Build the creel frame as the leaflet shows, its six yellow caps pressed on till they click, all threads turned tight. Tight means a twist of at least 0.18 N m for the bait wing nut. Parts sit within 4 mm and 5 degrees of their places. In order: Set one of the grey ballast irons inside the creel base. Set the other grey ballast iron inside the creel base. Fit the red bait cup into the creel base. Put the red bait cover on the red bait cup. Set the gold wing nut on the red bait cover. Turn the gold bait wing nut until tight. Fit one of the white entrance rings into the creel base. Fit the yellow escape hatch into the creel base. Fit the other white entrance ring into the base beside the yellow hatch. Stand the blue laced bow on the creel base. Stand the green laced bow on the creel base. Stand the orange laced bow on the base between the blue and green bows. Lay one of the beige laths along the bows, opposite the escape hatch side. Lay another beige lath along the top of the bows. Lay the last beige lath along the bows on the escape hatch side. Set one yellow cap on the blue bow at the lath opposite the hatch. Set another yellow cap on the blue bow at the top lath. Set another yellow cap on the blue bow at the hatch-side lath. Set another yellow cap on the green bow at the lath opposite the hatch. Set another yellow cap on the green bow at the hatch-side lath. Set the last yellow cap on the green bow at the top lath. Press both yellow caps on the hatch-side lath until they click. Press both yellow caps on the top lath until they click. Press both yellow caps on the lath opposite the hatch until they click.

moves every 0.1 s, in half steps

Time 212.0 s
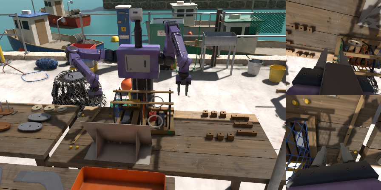C528 R410718620501600500401501486044e363631682 L563676580500600500401500514038e550583654

R417604528500548502500
R417604528500548502500
R419602526500548502500
R425600525500544500500
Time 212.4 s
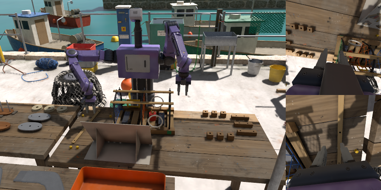C528 R396735624500600500401500514044e359639688 L562676580500600500401500514038e550583654

R442590518500534500500
R464578513500522500500
R483550507
hold
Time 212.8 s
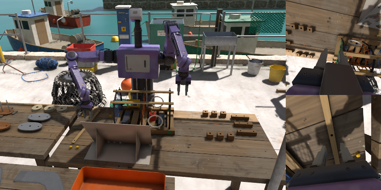C528 R390747627501600501403501526044e359643688 L562675580500600500401500514038e550583654

R500506500
R502500500
hold
hold
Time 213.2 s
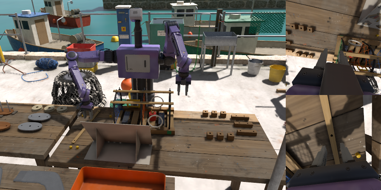C528 R390747627501600500403501526044e359644688 L562675580500600500401500514038e550583654

R500524498
R500550498500500502500
R502568500
R502566500
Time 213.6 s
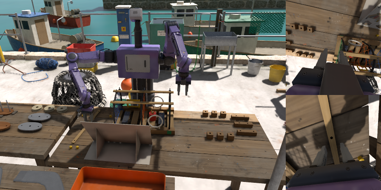C528 R390755626500600501403500526044e360645683 L563676580500600500401500514038e550583654

R502544500498500500500
R500522500
hold
hold
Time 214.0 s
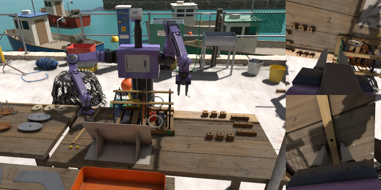C528 R390759626500600500403500526044e361646680 L562675580500600500401500514038e550583654

hold
hold
R500500500500500500460
R500500500500500500460
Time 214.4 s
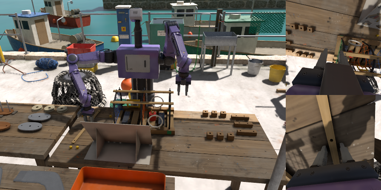C528 R390759626500600500403500526027e361646680 L562676580500600500401500514038e550583654

R500500500500500500460
R500500500500500500490
R500482500500500500490
R502450500500498500490
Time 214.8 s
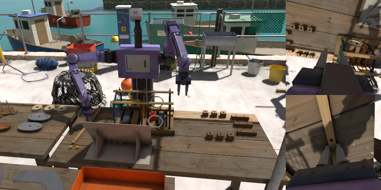C528 R390758626500600500403500526021e361646680 L562676580500600500401500514038e550583654

R510416499500492500500
R522390497500480500500
R536380495500470500500
R548378493500462502500
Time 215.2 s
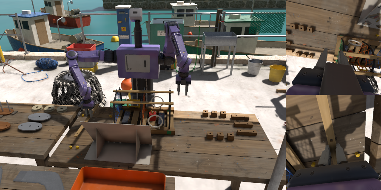C528 R393741626500600499401500515021e359642688 L562675580500600500401500514038e550583654

R561386489502458502500
R577398487502456502500
R593418485502456500500
R607440483500458500500
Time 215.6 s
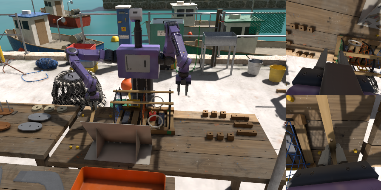C528 R406725624499600500400499491021e360635686 L562676580500600500401500514038e550583654

R605462485500464500500
R593476487500470498500
R565488491500480498500
R536494495500488498500
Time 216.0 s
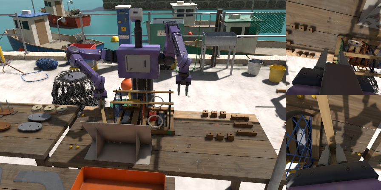C528 R420720621499600500403499474021e366630675 L563676580500600500401500514038e550583654

R514498498
hold
hold
hold
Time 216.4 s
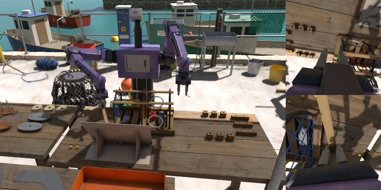C528 R421720621500600500404500473021e366629674 L562675580500600500401500514038e550583654

B500500499
B498500491
B496500476
R498500502 L496498501 B492500458
